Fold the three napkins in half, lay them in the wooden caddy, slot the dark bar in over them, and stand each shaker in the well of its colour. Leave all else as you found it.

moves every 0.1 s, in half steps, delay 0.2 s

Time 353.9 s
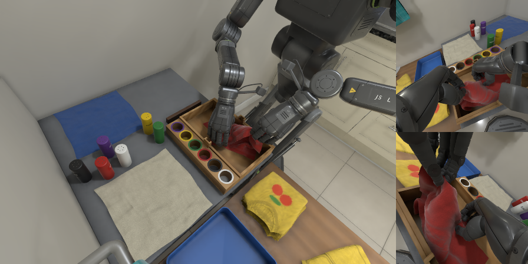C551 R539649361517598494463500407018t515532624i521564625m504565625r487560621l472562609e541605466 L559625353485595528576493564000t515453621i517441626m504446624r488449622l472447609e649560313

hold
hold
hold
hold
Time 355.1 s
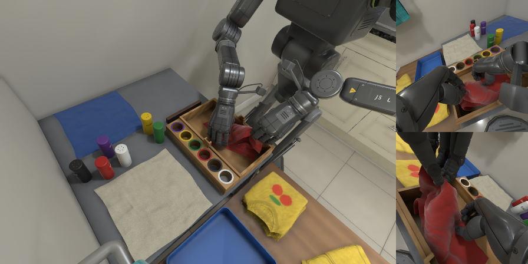C551 R539649361517598494463500407018t515531624i521564625m504565625r487560621l472562609e541605466 L559625353485595528576493564000t515453621i517441626m504446624r488449622l472447609e649560313

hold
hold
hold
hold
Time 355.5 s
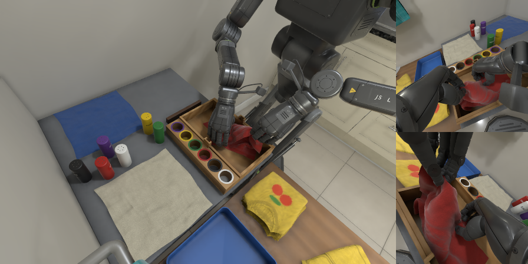C551 R539649361517598494463500407018t515531624i521564625m504565625r487560621l472562609e541605466 L559625353485595528576493564000t515453621i517441626m504446624r488449622l472447609e649560313

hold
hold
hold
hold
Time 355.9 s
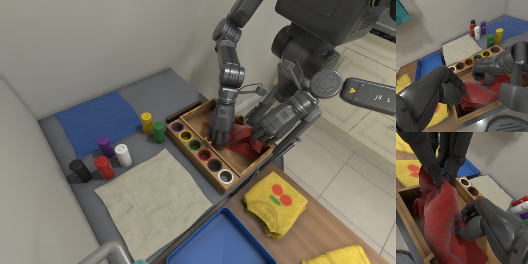C551 R539649361517598494463500407018t515531624i521564625m504565625r487560621l472562609e541605466 L559625353485595528576493564000t515453621i517441626m504446624r488449622l472447609e649560313

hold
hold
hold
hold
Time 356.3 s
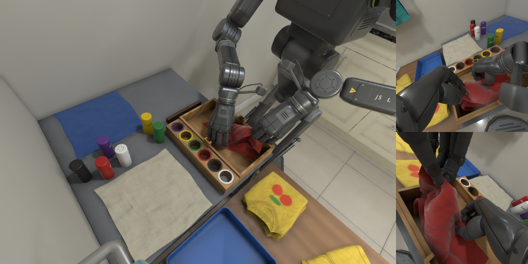C551 R539649361517598494463500407018t515531624i521564625m504565625r487560621l472562609e541605466 L559625353485595528576493564000t515453621i517441626m504446624r488449622l472447609e649560313

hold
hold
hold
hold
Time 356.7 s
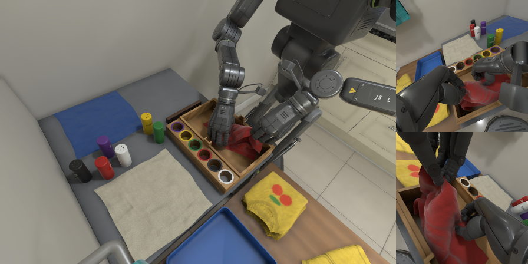C551 R539649361517598494463500407018t515531624i521564625m504565625r487560621l472562609e541605466 L559625353485595528576493564000t515453621i517441626m504446624r488449622l472447609e649560313

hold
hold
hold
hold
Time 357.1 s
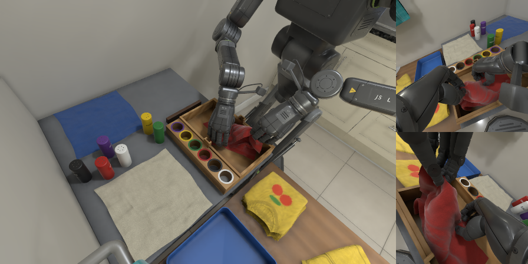C551 R539649361517598494463500407018t515531624i521564625m504565625r487560621l472562609e541605466 L559625353485595528576493564000t515453621i517441626m504446624r488449622l472447609e649560313

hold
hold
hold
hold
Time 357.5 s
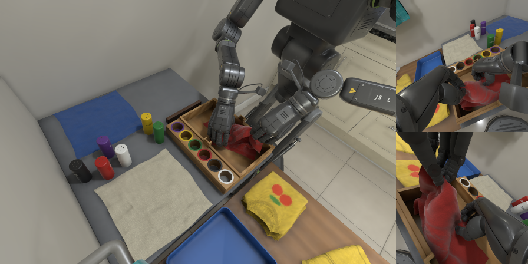C551 R539649361517598494463500407018t515531624i521564625m504565625r487560621l472562609e541605466 L559625353485595528576493564000t515453621i517441626m504446624r488449622l472447609e649560313

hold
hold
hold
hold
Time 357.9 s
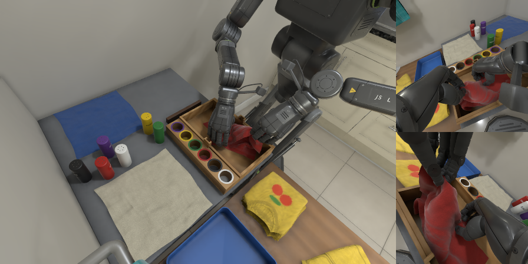C551 R539649361517598494463500407018t515531624i521564625m504565625r487560621l472562609e541605466 L559625353485595528576493564000t515453621i517441626m504446624r488449622l472447609e649560313

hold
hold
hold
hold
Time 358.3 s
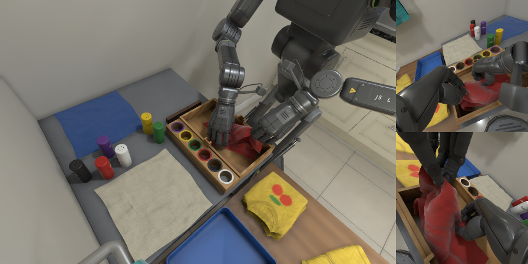C551 R539649361517598494463500407018t515531624i521564625m504565625r487560621l472562609e541605466 L559625353485595528576493564000t515453621i517441626m504446624r488449622l472447609e649560313

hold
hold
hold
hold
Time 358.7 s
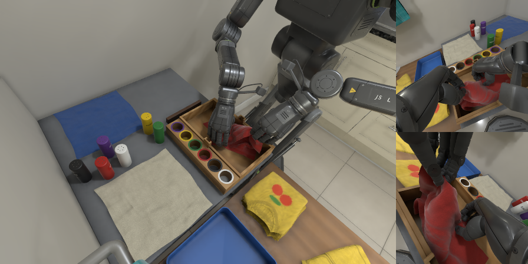C551 R539649361517598494463500407018t515531624i521564625m504565625r487560621l472562609e541605466 L559625353485595528576493564000t515453621i517441626m504446624r488449622l472447609e649560313

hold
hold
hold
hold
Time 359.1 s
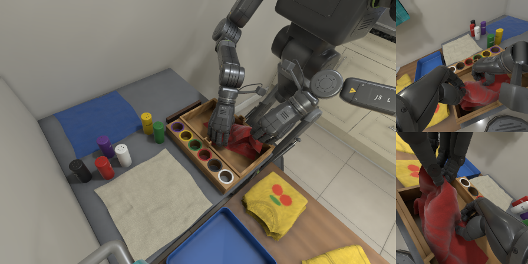C551 R539649361517598494463500407018t515531624i521564625m504565625r487560621l472562609e541605466 L559625353485595528576493564000t515453621i517441626m504446624r488449622l472447609e649560313

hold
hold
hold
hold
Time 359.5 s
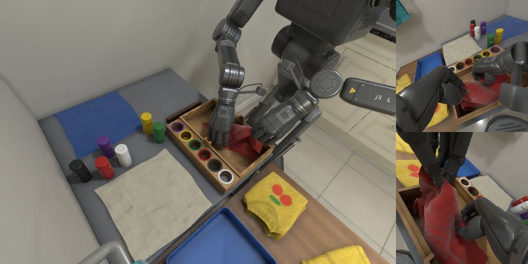C551 R539649361517598494463500407018t515531624i521564625m504565625r487560621l472562609e541605466 L559625353485595528576493564000t515453621i517441626m504446624r488449622l472447609e649560313

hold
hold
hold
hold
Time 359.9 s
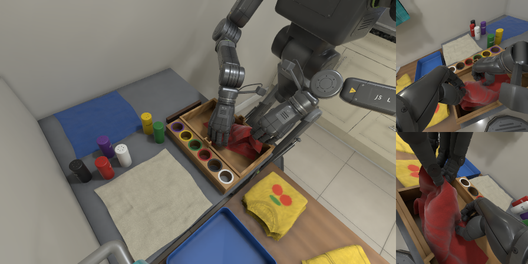C551 R539649361517598494463500407018t515531624i521564625m504565625r487560621l472562609e541605466 L559625353485595528576493564000t515453621i517441626m504446624r488449622l472447609e649560313

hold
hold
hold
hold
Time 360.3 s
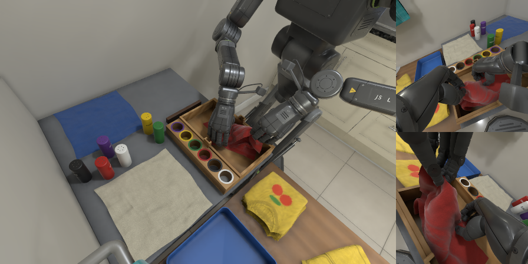C551 R539649361517598494463500407018t515531624i521564625m504565625r487560621l472562609e541605466 L559625353485595528576493564000t515453621i517441626m504446624r488449622l472447609e649560313

R502500501t500499500i500499500m500498500r500504500l500504500
hold
R504498500t500502500i500498500m500499501r500500501l501500500
R504498500i500497500m500497501r500498500l500498500
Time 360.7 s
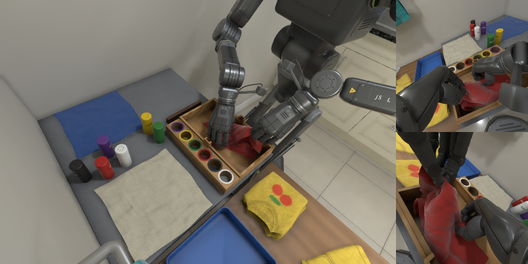C551 R540650361517598494463500407017t515531624i521563625m504564624r487562621l472564609e541605466 L559625353485595528576493564000t515453621i517441626m504446624r488449622l472447609e649560313

R504498500t501512497i500495499m500498500r500496500l500496500
R504498500t502524491i500488496m500495498r500496500l500496500
Rt503531486i499484494m500492497
Rt503523489r500498500l500498500
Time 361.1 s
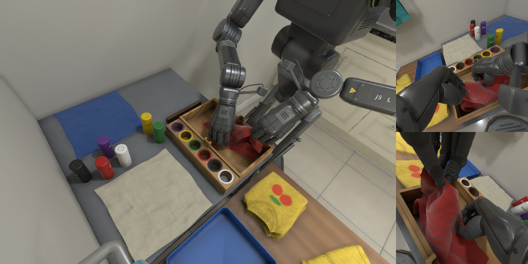C551 R540649361517598494463500407006t516539623i521559624m504561625r487560622l472562609e541605466 L559625353485595528576493564000t515453621i517441626m504446624r488449622l472447609e649560313

Rr500498500l500498500
Rt504521489i500484494m500494498r500498500l500498500
Rt504521489r500498500l500498500
Rt504522489i500483494r500498500l500498500
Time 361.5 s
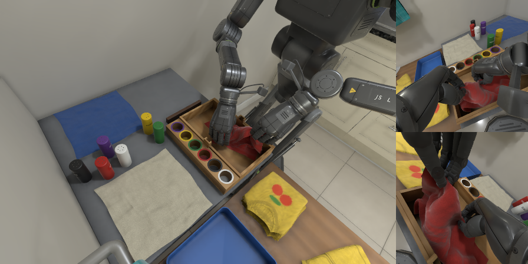C551 R541649361517598494463500407000t515546621i520559625m504558624r487556622l472559609e541605465 L559625353485595528576493564000t515453621i517441626m504446624r488449622l472447609e649560313

Ri499483493m501493497
Rt504522488
Ri497483493r500499500l500499500
hold
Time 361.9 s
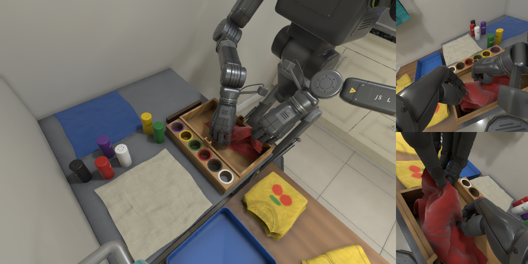C551 R541649361517598494463500407000t515547621i523558625m504557624r487554622l472556609e541605465 L559625353485595528576493564000t515453621i517441626m504446624r488449622l472447609e649560313

hold
Ri500482493
hold
Rt505522488r500499500l500499500
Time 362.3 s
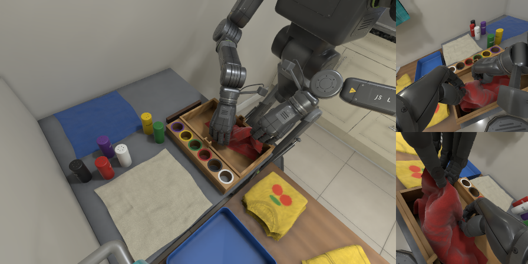C551 R541649361517598494463500407000t514547621i520558625m504557624r487554622l472555609e541605465 L559625353485595528576493564000t515453621i517441626m504446624r488449622l472447609e649560313

Rm500492497
hold
hold
hold
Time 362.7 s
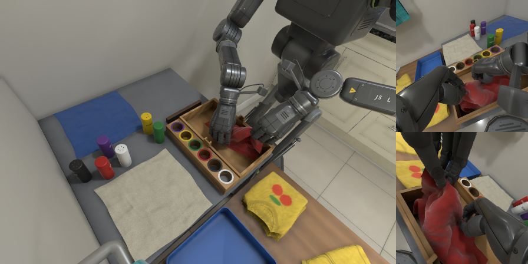C551 R541649361517598494463500407000t515547621i522557625m504557624r487553622l472555609e541605465 L559625353485595528576493564000t515453621i517441626m504446624r488449622l472447609e649560313

hold
hold
hold
hold
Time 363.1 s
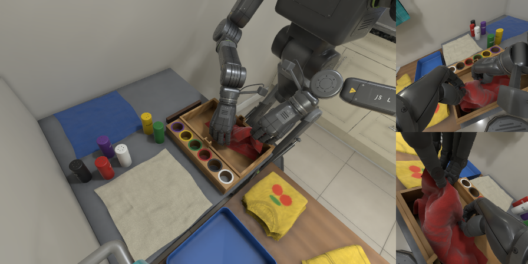C551 R541649361517598494463500407000t515547621i522557625m504557624r487553622l472555609e541605465 L559625353485595528576493564000t515453621i517441626m504446624r488449622l472447609e649560313

hold
hold
hold
hold
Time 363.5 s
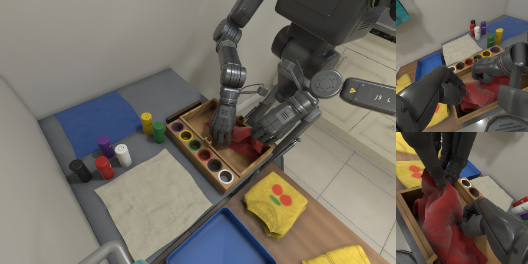C551 R541649361517598494463500407000t515547621i522557625m504557624r487553622l472555609e541605465 L559625353485595528576493564000t515453621i517441626m504446624r488449622l472447609e649560313

hold
hold
hold
hold
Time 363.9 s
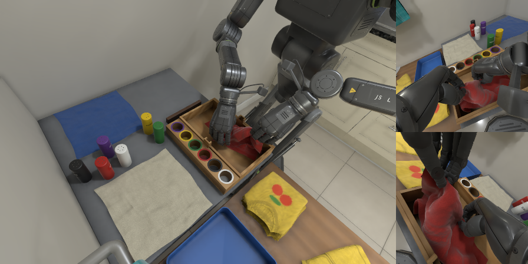C551 R541649361517598494463500407000t514547621i522557625m504557624r487553622l472555609e541605465 L559625353485595528576493564000t515453621i517441626m504446624r488449622l472447609e649560313

hold
hold
R501494503
R500488504500502500500
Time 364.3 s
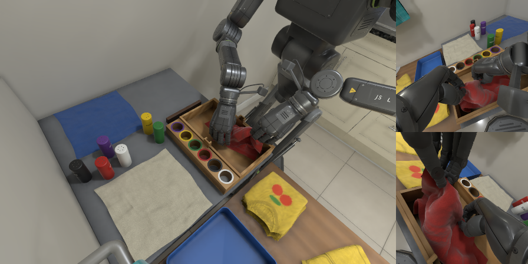C551 R541649361517598494463500407000t514547621i522557625m504557624r487553622l472555609e541605465 L559625353485595528576493564000t515453621i517441626m504446624r488449622l472447609e649560313

R497482508500506500500
R496478510500508500500 L498500503
R498474511500508500500
R497474512500508500500
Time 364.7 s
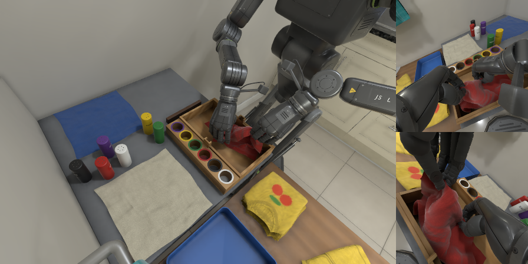C551 R540647361517598493461501408000t515548621i522557625m504557624r487553622l472555609e541605466 L559625353485595528576493564000t515453621i517441626m504446624r488449622l472447609e649560313

R496474514500510500500
R495474516500510500500
R495474516498512499500 L499498502
R494474517498512499500
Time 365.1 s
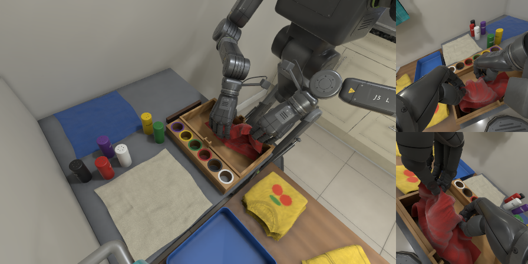C551 R539642364516598493455501411000t515548621i522557625m504557624r487553622l472555609e541606467 L559625354485595528576493564000t515453621i517441626m504446624r488449622l472447609e649561313

R493476519499512497500 L498500503
R491478518499510497500
R492482516499510497500e494498510
R493484515499510497500 L499498502
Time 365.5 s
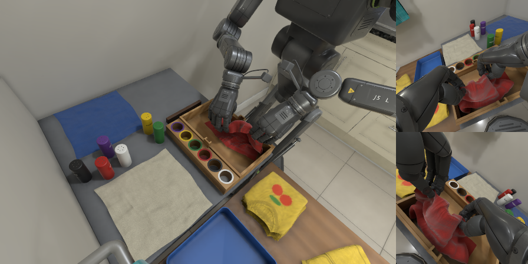C551 R538638367517598490448501415000t515548621i522557625m504557624r487553622l472555609e541607470 L558626354485595528576493564000t515453621i517441626m504446624r488449622l472447609e649561313

R494486513498508499500
R495490511498506499500
hold
R500496504500502500500
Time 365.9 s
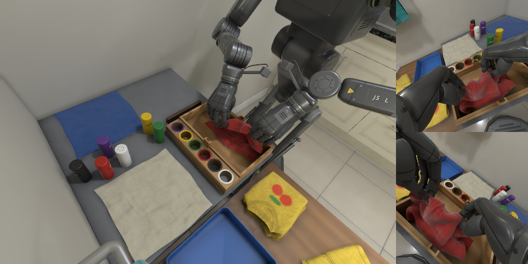C551 R537635369517598488443500418000t515548621i522557625m504557624r487553622l472555609e541606472 L558626354485595528576493564000t515453621i517441626m504446624r488449622l472447609e649561313

R501498503
hold
hold
hold
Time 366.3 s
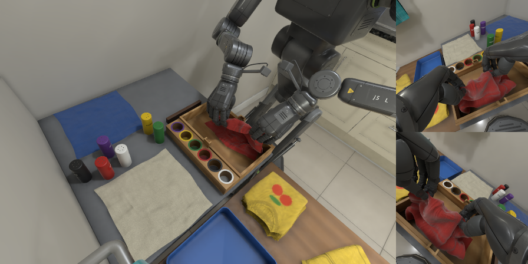C551 R537634370517598488442501419000t515548621i522557625m504557624r487553622l472555609e541607472 L558626354485595528576493564000t515453621i517441626m504446624r488449622l472447609e649561313

hold
hold
hold
hold
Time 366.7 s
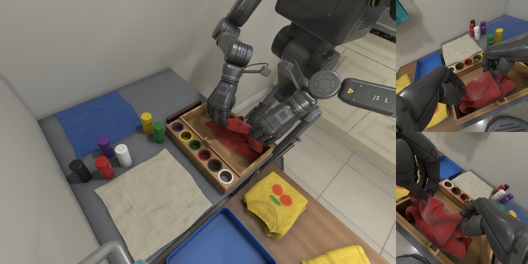C551 R537635370517598488442501419000t515548621i522557625m504557624r487553622l472555609e541607472 L558626354485595528576493564000t515453621i517441626m504446624r488449622l472447609e649561313

hold
hold
hold
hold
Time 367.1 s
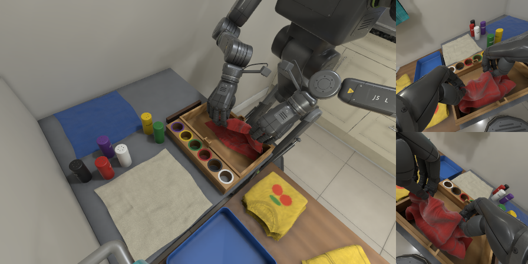C551 R537635370517598488442501419000t515548621i522557625m504557624r487553622l472555609e541607472 L558626354485595528576493564000t515453621i517441626m504446624r488449622l472447609e649561313

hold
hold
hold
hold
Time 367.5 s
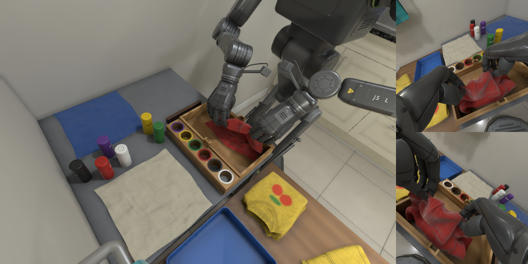C551 R537635370517598488442501419000t515548621i522557625m504557624r487553622l472555609e541607472 L558626354485595528576493564000t515453621i517441626m504446624r488449622l472447609e649561313

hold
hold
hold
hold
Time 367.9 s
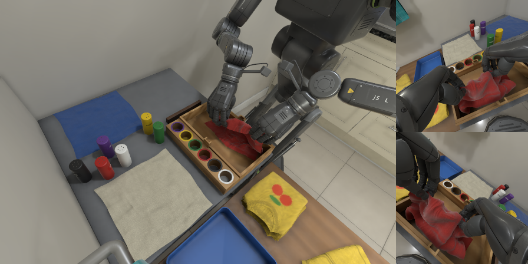C551 R537635370517598488442501419000t515548621i522557625m504557624r487553622l472555609e541607472 L558626354485595528576493564000t515453621i517441626m504446624r488449622l472447609e649561313

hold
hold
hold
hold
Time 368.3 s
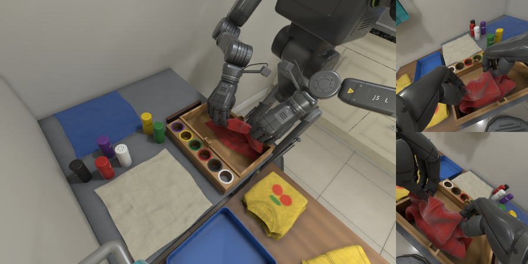C551 R537635370517598488442501419000t515548621i522557625m504557624r487553622l472555609e541607472 L558626354485595528576493564000t515453621i517441626m504446624r488449622l472447609e649561313

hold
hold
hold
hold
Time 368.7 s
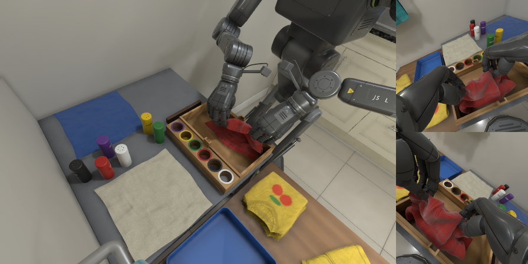C551 R537635370517598488442501419000t515548621i522557625m504557624r487553622l472555609e541607472 L558626354485595528576493564000t515453621i517441626m504446624r488449622l472447609e649561313

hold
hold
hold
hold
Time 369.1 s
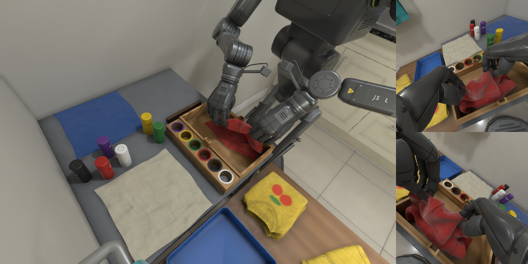C551 R537635370517598488442501419000t515548621i522557625m504557624r487553622l472555609e541607472 L558626354485595528576493564000t515453621i517441626m504446624r488449622l472447609e649561313

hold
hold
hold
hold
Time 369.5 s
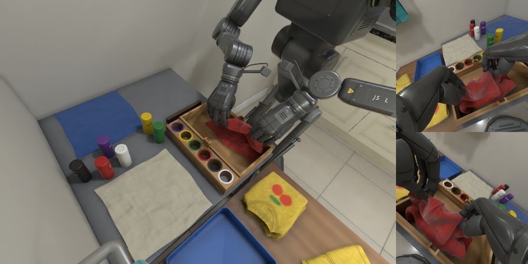C551 R537635370517598488442501419000t515548621i522557625m504557624r487553622l472555609e541607472 L558626354485595528576493564000t515453621i517441626m504446624r488449622l472447609e649561313

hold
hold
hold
R497492505498500499500 L499494502
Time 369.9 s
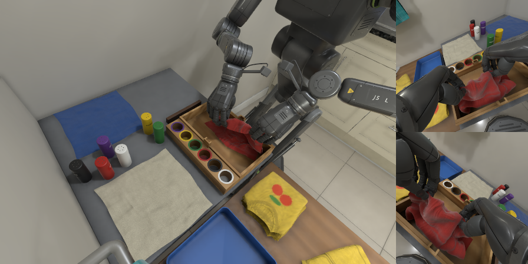C551 R537635370517598488442501419000t515548621i522557625m504557624r487553622l472555609e541607472 L558626354485595528576493564000t515453621i517441626m504446624r488449622l472447609e649561313

R495486508497502498500 L496488502
R492482512 L493484503498502499500
R494480513497502498500 L493482503
R493476515497502498500 L492478502497502498500
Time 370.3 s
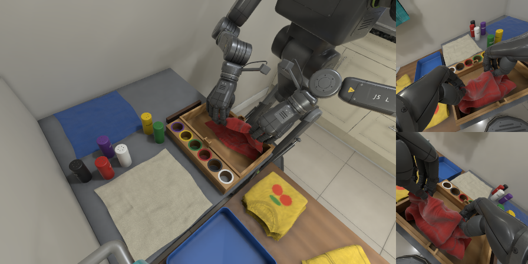C551 R536633370518598487441500419000t515548621i522557625m504557624r487553622l472555609e541607473 L558624354485595528576493564000t515453621i517441626m504446624r488449622l472447609e648561313

R490474515495504497500 L492476502
R490470515495504497500 L490472501498502499500
R490468515497504498500 L490472501498504499500
R490464515497504498500 L488468500498504499500
